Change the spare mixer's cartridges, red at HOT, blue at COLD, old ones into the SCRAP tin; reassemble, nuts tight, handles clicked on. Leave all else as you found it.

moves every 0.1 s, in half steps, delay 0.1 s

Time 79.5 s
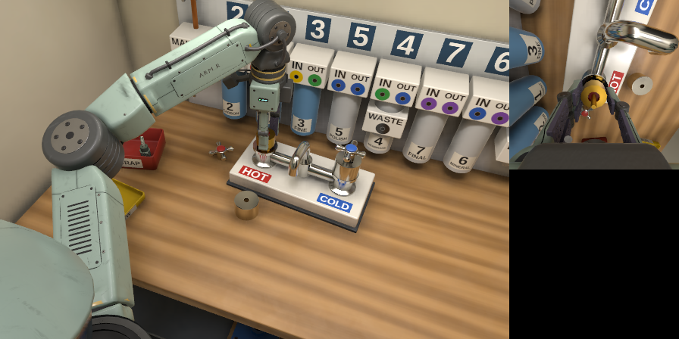C546 R509643412500600500468500405039e437609365

R500504500500618500500
R499504502500616500500e500512504
R500504500500616500500e497494496
R500504500500618500500e498488495
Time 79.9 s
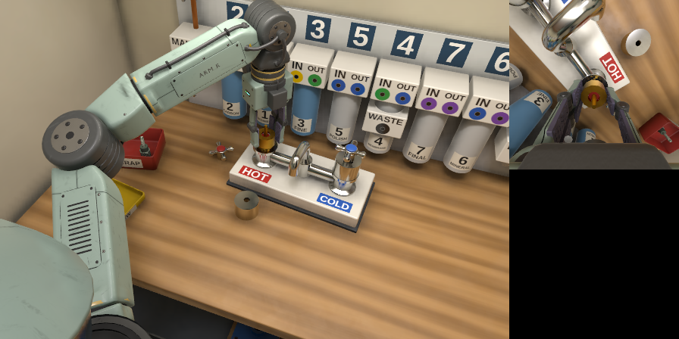C546 R509643412500600500408500461039e437609365

R500504500500618500500
R500504500500620500500e501520507
R500504500500610500500e500514504
R500504500500572500500
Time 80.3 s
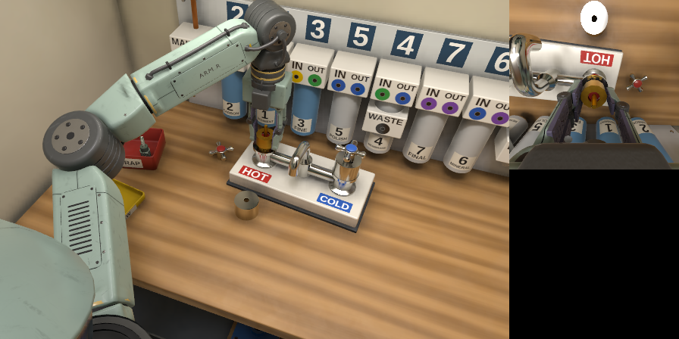C546 R509643412500600500409500542039e437609365

R500504500500530500500
hold
hold
R500504500500476500515
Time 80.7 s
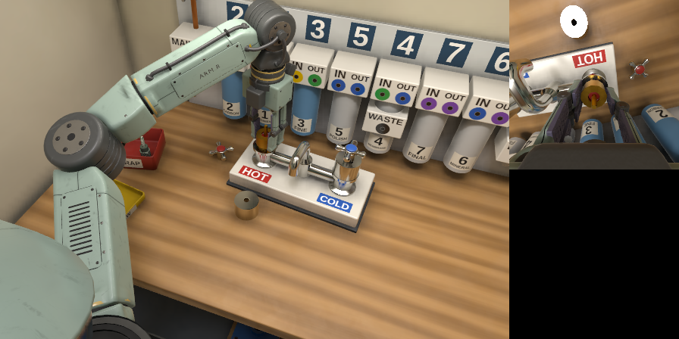C546 R509643412500600500421500561039e437610366

R500504500500448500500
R500502500500414500500e497488496
R500500500500390500500
R500498500500378500500e497478492
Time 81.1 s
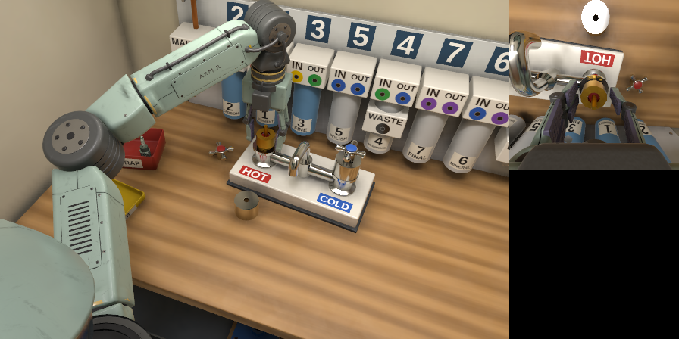C546 R509643412500600500402500521054e437610365

R500500500500376500500
R500498500500376500500e498476490
R500500500500376500500
R499498502500376500500e499474488
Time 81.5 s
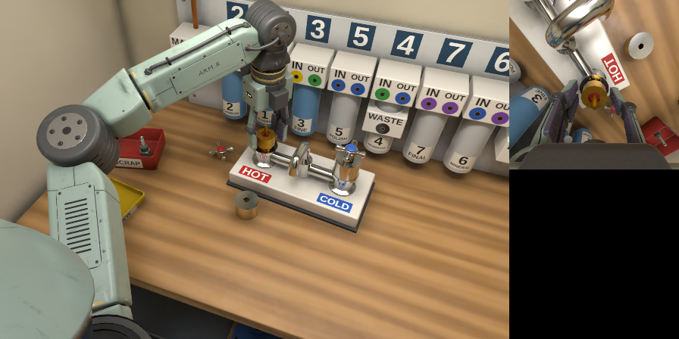C546 R509643412500600500422500438054e436605364

R499500502500372500500
R498498499500374500500e499474488
R501500498500376500500e502472487
R500498500500374500500e501486494
